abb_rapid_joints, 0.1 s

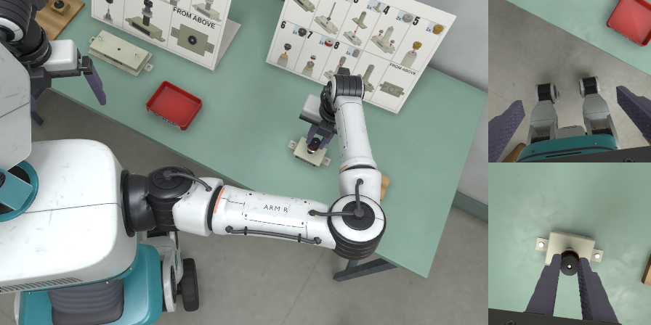R joints 61 116 -75 105 -81 76 -158, 234 -600 86, 0 0 -100, -52 -85 0, 24. L joints 118 7 -81 100 -60 96 -83, 302 -38 285, 0 0 -100, 0 -100 0, 128. Torso joints 329. Base. Camera -147 -298 1044, 34 -10 -94, -14 -99 6
T_ROB_R: MoveAbsJ [61.4,115.7,-75.1,105.1,-81.2,75.9,-158.5], vmax, fine, tool0;
T_ROB_R: g_MoveTo 23.7;
T_ROB_L: MoveAbsJ [117.8,6.8,-80.8,100.2,-60.4,96.4,-82.7], vmax, fine, tool0;
T_ROB_L: g_MoveTo 128.0;
Set_torso [328.7];
Set_base [0.0,0.0,0.0];

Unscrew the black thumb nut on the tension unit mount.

T_ROB_R: MoveAbsJ [61.4,115.8,-75.3,105.3,-81.2,75.7,-168.9], vmax, fine, tool0;
T_ROB_R: g_MoveTo 38.7;
Set_base [-0.2,0.0,0.0];
